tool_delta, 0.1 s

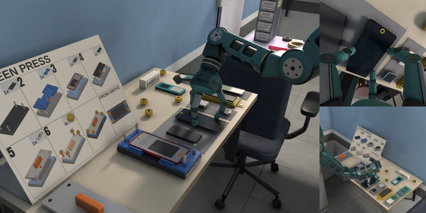R 157 527 892, -1 100 0, 54 0 84, 83, tips 0 -55 152, 41 23 153, -40 23 153. Base. Camera 1392, 1 49 87, 100 -3 0

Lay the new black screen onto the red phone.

R500500501500500500484t500508500i493496499m508495499 B500500500
